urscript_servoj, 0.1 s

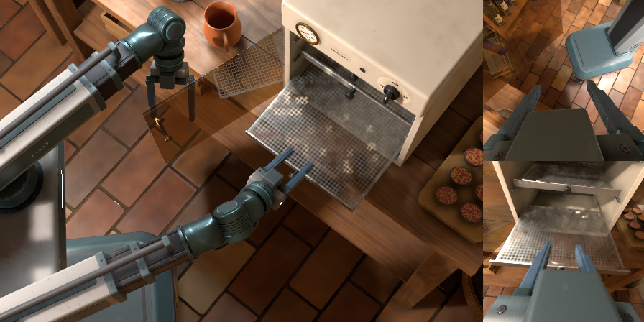R joints -19 45 62 40 -38 -46, 679 143 139, 62 63 -47, 71 -71 0, 42. L joints 36 34 34 22 -112 -133, 406 325 47, -10 -50 -86, -98 20 0, 80. Torso joints 612. Camera 586 -371 1606, -2 34 -94, 99 -10 -6
servoj([-0.3276, 0.045, 0.062, 0.6961, -0.6600, -0.8094]) # right
rq_move(120) # right
servoj([0.6254, 0.034, 0.034, 0.3849, -1.9580, -2.3251]) # left
rq_move(1) # left
set_torso([0.612])

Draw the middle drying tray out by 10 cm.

servoj([-0.3625, 0.064, 0.081, 0.7573, -0.5840, -0.8446]) # right
